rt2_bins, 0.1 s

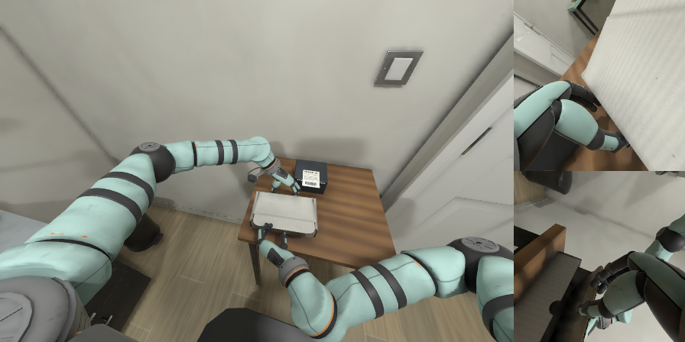R 367 58 898, 90 6 -43, 2 99 16, 26, tips 15 14 106, 18 53 106, 4 53 106. L 546 59 840, 0 0 -100, 0 100 0, 58, tips 24 -5 105, 17 -76 105, 3 -76 105. Base. Camera 153 25 1353, 67 23 -71, 28 -96 -4

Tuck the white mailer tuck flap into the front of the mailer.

0 123 127 132 129 130 126 130 127 126 127 128 132 128 128 134 127 128 128 128 128 128 128 54 126 129 128 129 127 128 128 128 128 128 128 128
